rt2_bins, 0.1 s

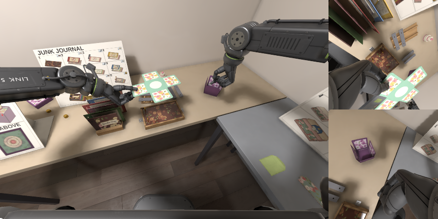R 567 -215 193, 4 60 -80, 4 -80 -60, 0, tips 18 36 68, 15 37 103, 5 36 62, -8 33 56, -19 32 50. L 497 117 211, 31 -95 0, 1 0 100, 0, tips 13 -34 104, 20 -44 105, 6 -43 105, -9 -35 47, -18 -35 43. Base. Head 0 50. Camera 131 1 533, 64 0 -77, 0 -100 0

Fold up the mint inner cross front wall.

0 128 128 128 128 128 128 255 128 128 128 128 128 128 128 128 128 128 128 128 128 128 128 128 128 128 128 128 128 255 128 128 128 129 127 128 128 128 128 128 127 127 128 128 128 136 132 115 128 128
